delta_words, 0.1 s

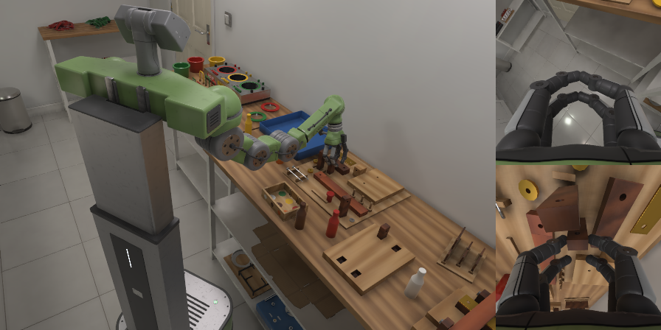R 419 881 1242, 16 97 -20, 76 0 65, 27, tips 18 -22 147, 18 21 147, -18 20 146, -18 -20 146. L -424 777 1520, -1 70 71, 87 35 -34, 0, tips 18 7 140, 18 -3 142, -18 -5 141, -18 5 141. Base. Camera 961, 2 59 80, 100 -4 0

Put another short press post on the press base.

R right 0 open 2t500498500i500501500m500496500r500504500 L right 0t500499500i500506497m500506497r500493497 B500500500
